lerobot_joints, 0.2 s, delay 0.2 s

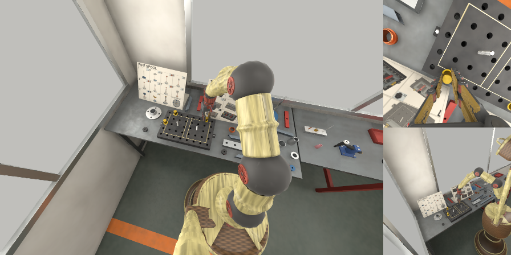R joints -12 22 31 90 0 37 -7, 592 121 71, 0 0 -100, -33 94 0, 23. Torso joints 237. Base. Camera 44 198 891, 49 3 -87, 7 -100 0
{"j1.pos": -12.2, "j2.pos": 22.2, "j3.pos": 31.0, "j4.pos": 89.7, "j5.pos": -0.2, "j6.pos": 37.0, "j7.pos": -7.1, "grip.pos": 18, "t1.pos": 237.0, "forward.pos": 0.0, "left.pos": 0.0, "turn_left.pos": 0.0}

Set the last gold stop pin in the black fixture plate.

{"j1.pos": -12.2, "j2.pos": 22.1, "j3.pos": 31.1, "j4.pos": 89.8, "j5.pos": -0.3, "j6.pos": 36.9, "j7.pos": -7.0, "grip.pos": 31, "t1.pos": 237.0, "forward.pos": 0.0, "left.pos": -0.1, "turn_left.pos": 0.0}
